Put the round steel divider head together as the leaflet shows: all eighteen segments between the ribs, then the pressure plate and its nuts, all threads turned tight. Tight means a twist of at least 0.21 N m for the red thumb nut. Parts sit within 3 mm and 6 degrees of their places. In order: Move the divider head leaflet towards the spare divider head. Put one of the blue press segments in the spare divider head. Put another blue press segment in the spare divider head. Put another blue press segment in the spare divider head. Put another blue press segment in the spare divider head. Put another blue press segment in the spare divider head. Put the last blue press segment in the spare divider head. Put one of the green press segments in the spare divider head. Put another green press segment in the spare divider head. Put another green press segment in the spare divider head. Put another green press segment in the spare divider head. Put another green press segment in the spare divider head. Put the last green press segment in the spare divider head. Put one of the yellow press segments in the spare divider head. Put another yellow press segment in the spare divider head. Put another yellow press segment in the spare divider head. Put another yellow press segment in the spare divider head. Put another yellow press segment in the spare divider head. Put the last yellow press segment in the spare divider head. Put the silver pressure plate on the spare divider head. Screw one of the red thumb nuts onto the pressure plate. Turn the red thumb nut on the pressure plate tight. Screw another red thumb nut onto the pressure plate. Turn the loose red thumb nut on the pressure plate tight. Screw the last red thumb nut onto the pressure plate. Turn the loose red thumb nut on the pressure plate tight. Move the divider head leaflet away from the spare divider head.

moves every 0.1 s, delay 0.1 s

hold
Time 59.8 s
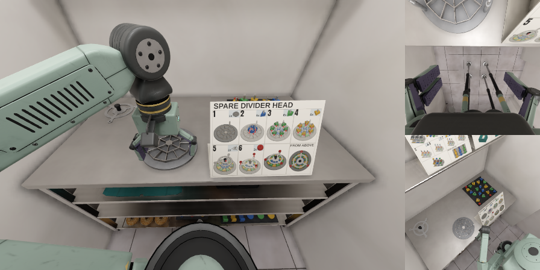C544 R477575307500600500600500503120e418543244

Re497506505
Re494515514
Re492522520
Re494517516
hold
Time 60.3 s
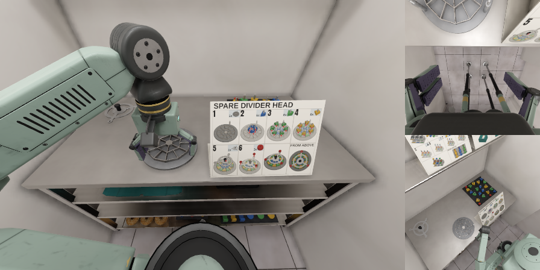C544 R477575307500600500600500503120e416548249

hold
hold
hold
B502502500
B505506500
B510513500
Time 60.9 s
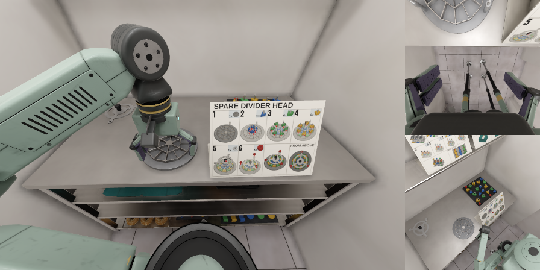C544 R477575307500600500600500503120e416550250

B515519500
B520525500
B524529499
B527533499
B529537500
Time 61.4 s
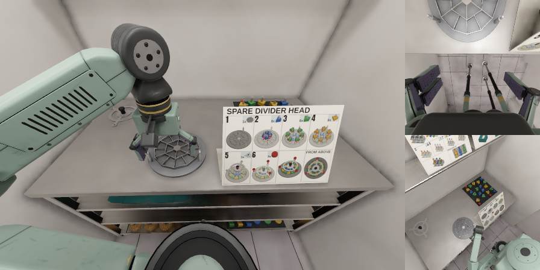C544 R477575307500600500600500503120e417550249

B531540500
B533542499
B534542499
B534542500
B535542500
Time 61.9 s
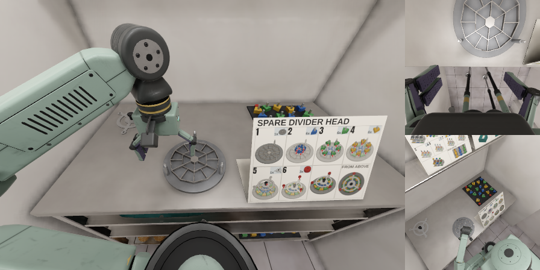C544 R477575307500600500600500503120e418550249

B533541500
B530538499
B527534499
B524529500
B521525500
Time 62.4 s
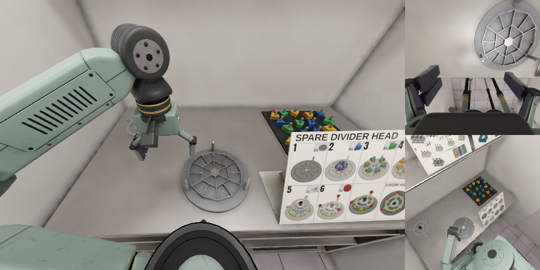C544 R477575307500600500600500503120e416550250

B516520500
B511515500
B506509500
hold
hold
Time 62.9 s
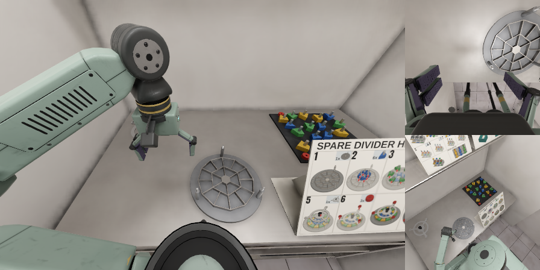C544 R477575307500600500600500503120e416550250

hold
hold
hold
R505499500499497499460e502493497
R510498501498494497460e505486495
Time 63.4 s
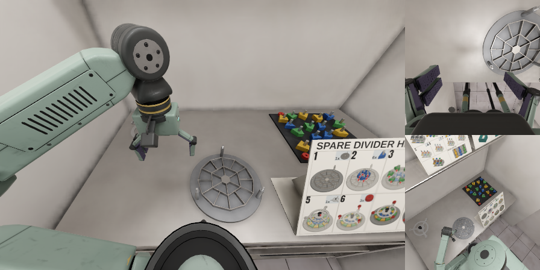C544 R477575307500600500600500503120e416550250

R519496502497489495460e507482499
R526494503497486494460
R532492504496484493460e506491519
R535490504495484493460e504499529
R537489505494483492461e508493527
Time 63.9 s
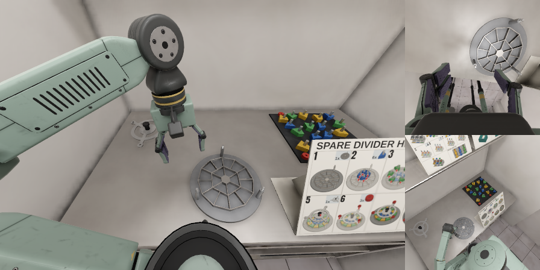C544 R491572308512599494595490529080e420542257

R540488505493483492500e510491527
R542487505493483493500e511493531
R543487507493484493500e511501539
R545486507493483493500e514505544
R546486506492484494500e516505543
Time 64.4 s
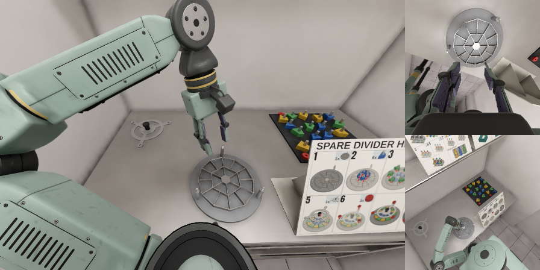C544 R511566311525596488582485556050e425539270

R547486507491484494500e520506545
R548486507491484494500e523511548
R549486507491484494500e525509544
R549486506490484494500e527506538
R549487506490485495500e529506536
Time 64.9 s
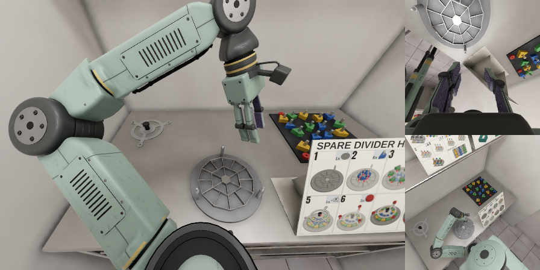C544 R537558315539590482560490579050e436542294

R551488506489485495500e531506534
R550489505489485495500e532507532
R550490504488485495500e530505526
R549491504488485495500e531507525
R549492504487485495500e530504520
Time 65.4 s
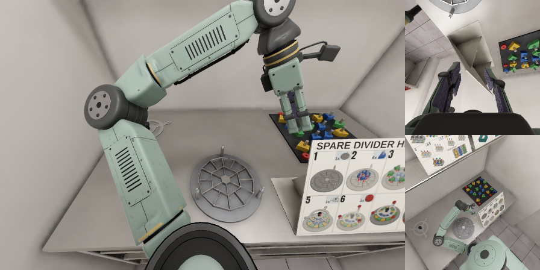C544 R563552318551582476536505593050e453544312

R547494503487486496500e526499514
R547496501487487496500e525497511
R545498500487487496500e525506514
R544501499487487496500e524510514
R543503498486487496500e522508511
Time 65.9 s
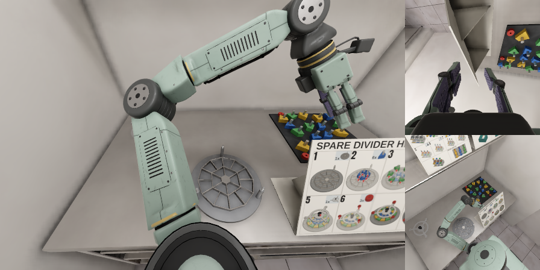C544 R588550318563572470514527595050e469545321

R540505497486488496500e519504508
R535507496486490497500
R528508496488491497500
R519507497492494498500
R511504497495496499500
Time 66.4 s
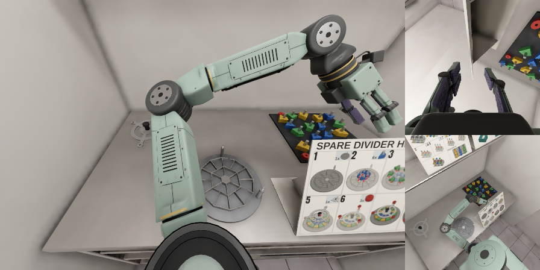C544 R607553316572561467499549587050e479548326

R505502499498498499500
hold
hold
hold
R505504500
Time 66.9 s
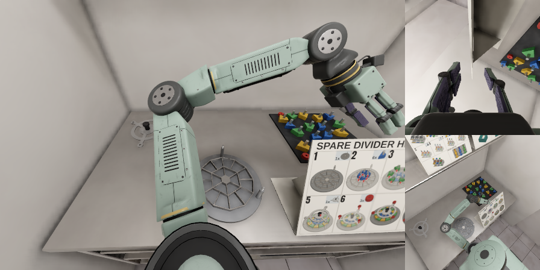C544 R609553316573560467497551586050e480549326

R511509498
R517514496
R520517493500500500480
R522518491
R522519490500499500471
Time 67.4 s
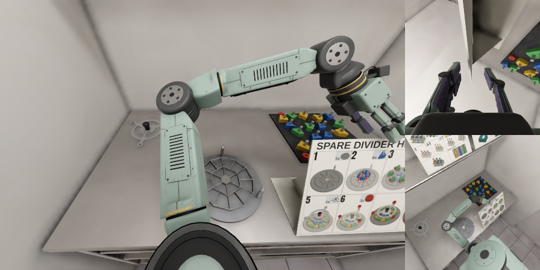C544 R616560314573560466497551586047e485549327

R519516491
R515512493
R511509495
R506505497
hold
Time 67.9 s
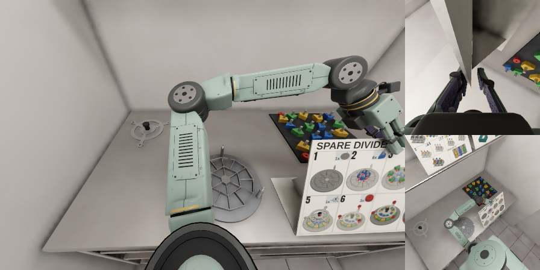C544 R625567310573560467496551586021e492550329

hold
R500500500500500500479
hold
hold
hold
hold
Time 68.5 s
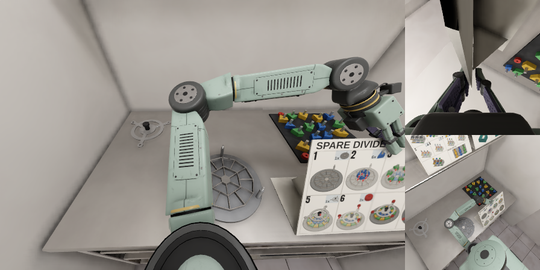C544 R625567310573560467497551586008e492550329

hold
hold
hold
hold
hold
R500495501
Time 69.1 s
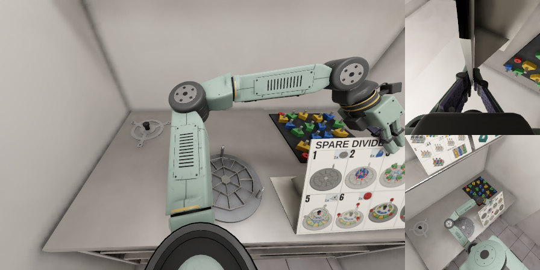C544 R625566310573560467497551586003e492550329

R500487501
R500473500
R500463499e508491497
R500459501e511496499
R499460505
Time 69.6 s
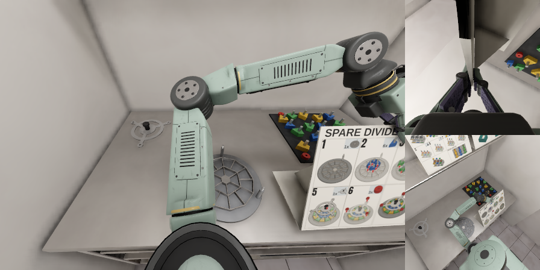C544 R625554310572561467496551586003e494546327

R496466515499499499500
R493473525499498499500e503502501
R490485533500497499500e502514506
R488495537500497499500e497515506
R486499539499496499500e492508503
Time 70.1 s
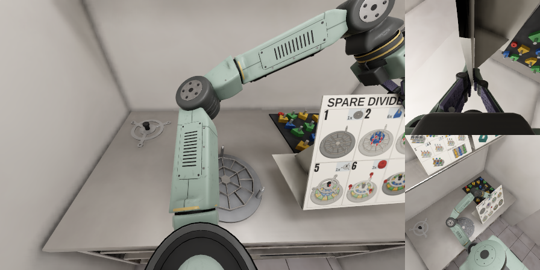C544 R622541321574561469494551586003e498546328

R485499538499496499500e492505502
R483499538500496500500
R482500537500497500500
R481500537499497500500
R480499536499496500500
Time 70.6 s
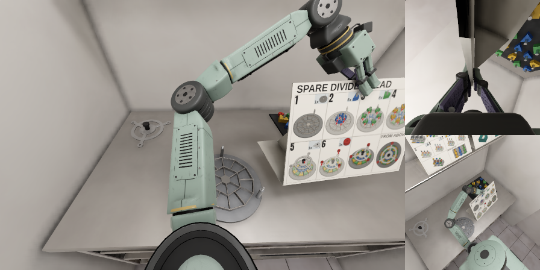C544 R612541344576560474489551585003e494550329

R479499535500496500500
R477500533500496499500
R476500532499496499500
R474499532499496500500
R472499531500496500500
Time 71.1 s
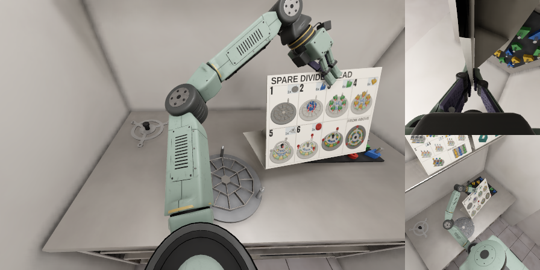C544 R601541360577560478484551584003e490551329

R471499529500496500500
R470499528499496500500
R469499527499496500500
R467500525500496500500
R466500522500496500500
